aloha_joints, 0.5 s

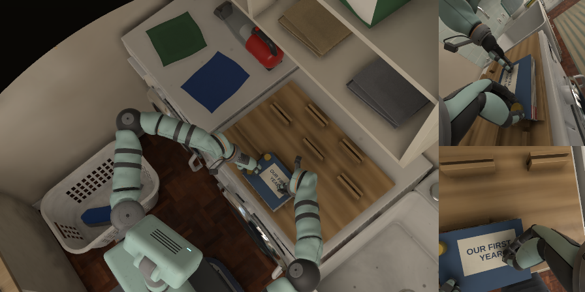R joints 114 30 -100 65 -75 82 -96, 553 63 911, -42 66 -62, 33 -53 -78, 0, tips 13 32 104, 18 41 105, 4 36 103. L joints 95 79 -83 117 102 -49 23, 509 180 912, 1 0 -100, -63 78 -1, 15, tips 17 -25 104, 19 -53 105, 4 -53 105. Torso joints 171. Base. Camera 277 -300 2485, 12 37 -92, 79 -60 -13
[1.658, 1.387, -1.444, 2.046, 1.781, -0.847, 0.400, 0.19, 0.017, -0.025, 0.104, 0.019, -0.053, 0.105, 0.004, -0.053, 0.105, 1.997, 0.520, -1.748, 1.142, -1.309, 1.433, -1.681, 0.00, 0.013, 0.032, 0.104, 0.018, 0.041, 0.105, 0.004, 0.036, 0.103, 0.171, 0.000, 0.000, 0.000]

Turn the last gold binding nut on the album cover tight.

[1.657, 1.378, -1.443, 1.987, 1.958, -0.848, 0.121, 0.00, 0.009, -0.053, 0.091, 0.017, -0.040, 0.100, 0.004, -0.039, 0.099, 1.991, 0.518, -1.744, 1.138, -1.305, 1.429, -1.686, 0.00, 0.012, 0.035, 0.103, 0.018, 0.039, 0.105, 0.004, 0.040, 0.105, 0.169, 0.000, 0.000, 0.000]
